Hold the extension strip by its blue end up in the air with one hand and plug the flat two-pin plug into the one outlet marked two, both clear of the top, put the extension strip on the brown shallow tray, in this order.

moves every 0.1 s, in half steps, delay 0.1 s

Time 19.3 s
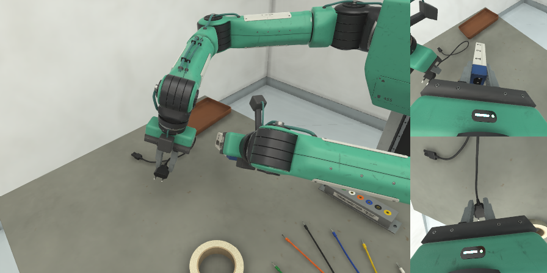C537 R466630386473596497595527483022e503574477 L509615388472559576594534508030e615590323

R510484508502464510500e503492522
R510484508504464510500
R510484508505464512500
R512484505505462512500
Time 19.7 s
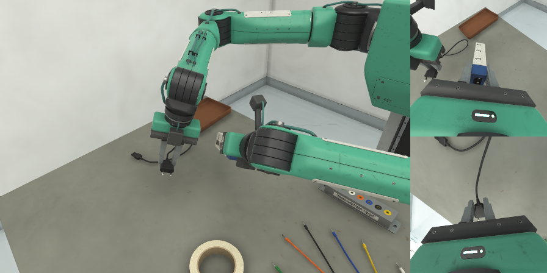C537 R467627387467594492594533510022e504572483 L509615388472559576594534508030e615590323

R512484507504462510500
R510484508504464510500
R510486508504464510500
R512486505505462512500
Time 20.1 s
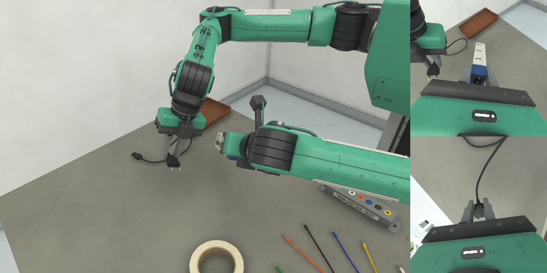C537 R469624389463592485584540536022e504571489 L509615388472559576594534508030e615590323

R512484507503462512500
R512484507502464510500
R512484507504464510500
R512484505504462510500e505492522 Le498502504
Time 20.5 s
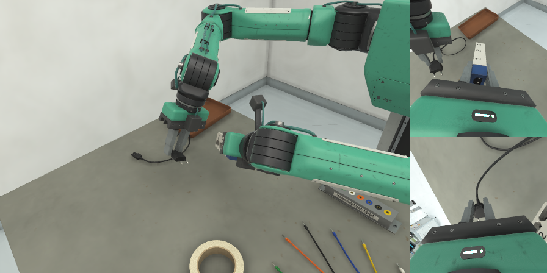C537 R471621390462589477568544559022e506571495 L509615388472559576594534508030e615590323

R512484505505462512500
R512484507505464512500
R514486507504462510500
R512486507502462510500
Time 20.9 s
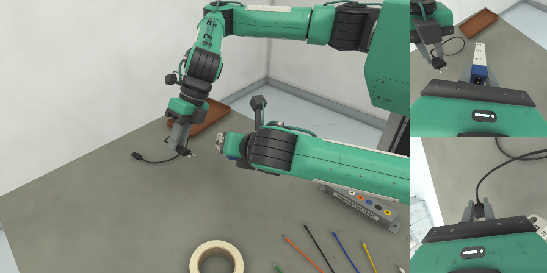C537 R474619391462587469545546576022e507570500 L509615388472559576594534508030e615590323

R514484505502464510500
R514484507504464510500
R514484505505462512500
R514486507505462512500
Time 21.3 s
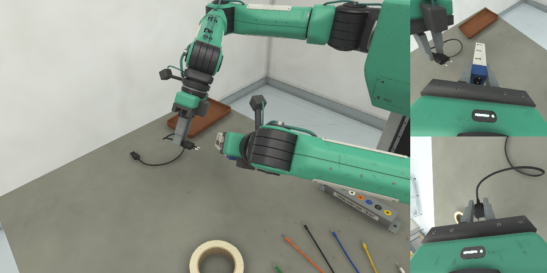C537 R476616393466586462519546587022e509570506 L509615388472559576594534508030e615590323

R514486507504462510500
R514486507502464510500
R518488505502468510500
R526494505504470508500
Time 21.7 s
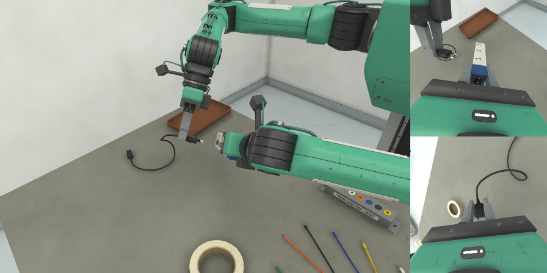C537 R478614394471584455491544589022e511570510 L509615388472559576594534508030e615590323

R534506504502480506500
R540516502500490504500
R538516500500496502500e502498502
R528512499
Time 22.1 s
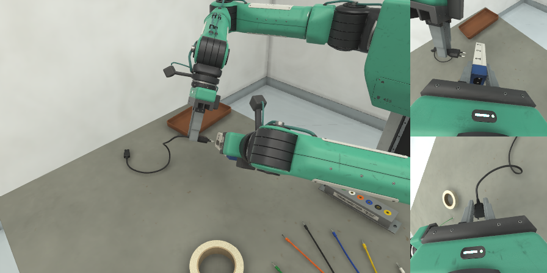C537 R485616395473584453478543588022e512571513 L509615388472559576594534508030e615590323

R514504499
hold
hold
R504496500
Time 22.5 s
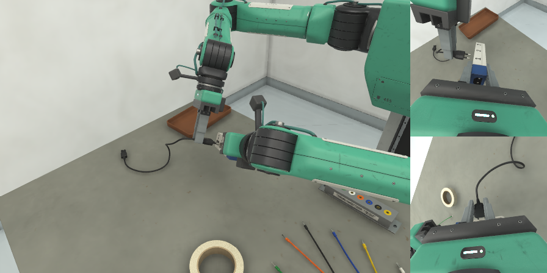C537 R487617395473584453478542588022e513570514 L509615388472559576594534508030e615590323

hold
hold
hold
R504500500
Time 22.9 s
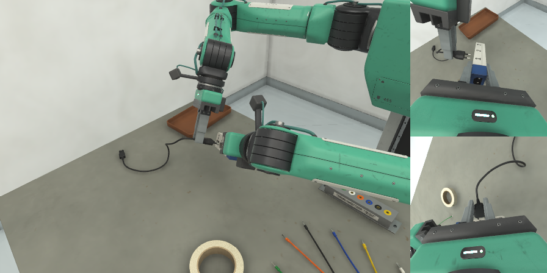C537 R488617395473584453478542588022e513570514 L509615388472559576594534508030e615590323

R506504502
R508506502502502502500
R508506502
R510506500502502500500
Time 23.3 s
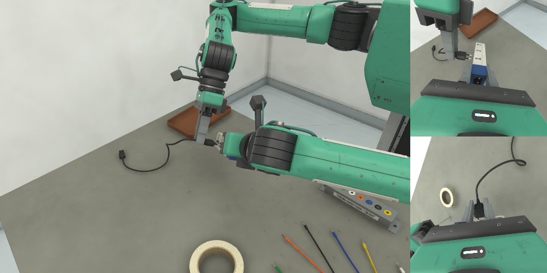C537 R488618395472584453478542588022e513571514 L509615388472559576594534508030e615590323

R510506500
R512504501
R514502501500500502500
R514500501
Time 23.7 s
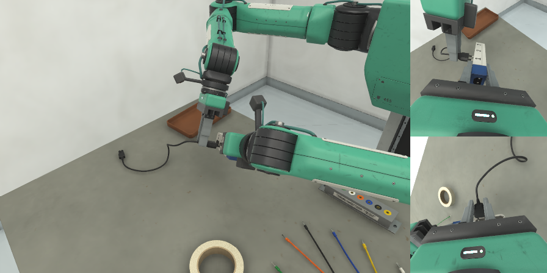C537 R490620395472584454479541589022e512571513 L509615388472559576594534508030e615590323

R512500501
R512500501
R512502501500502498500
R512502501
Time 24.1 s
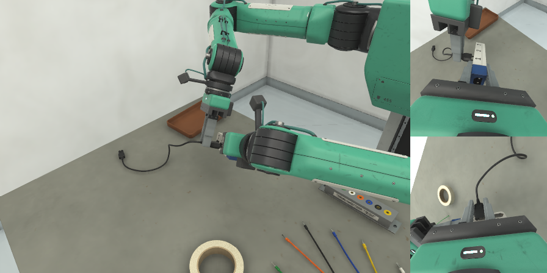C537 R492620395472584454479541589022e513571514 L509615388472559576594534508030e615590323

R514502501
R516502501500500498500
R516502501
R518504501500502498500
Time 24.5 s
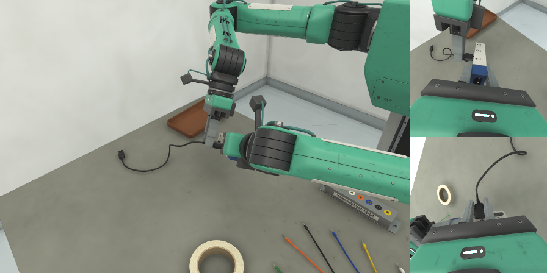C537 R494621396472584454480542589022e513571514 L510615388474559576594533506030e615590323

R518504501
R518504501500502496500
R518504501
R520504501 L496494500
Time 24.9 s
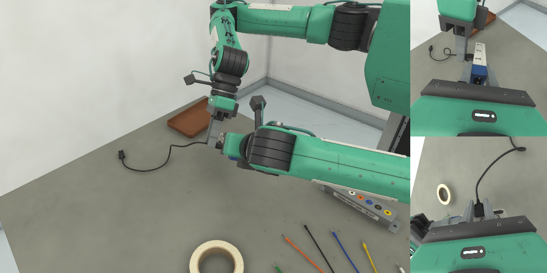C537 R495622396472584454482542589022e513572514 L510615388475559577594532506030e614590324

R522506501500502494500
R524506501
R524506501502500494500
R526506501502500494500
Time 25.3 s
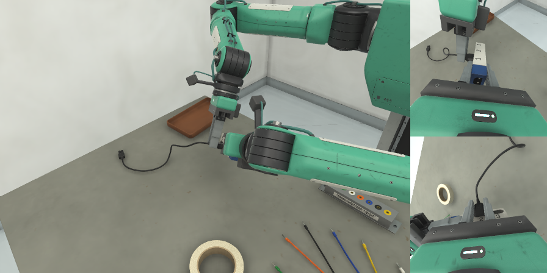C537 R497622396471584454484543589022e513572515 L511616388477560577595531504030e614590324

R528508501
R530508501
R524506499502498494500
hold
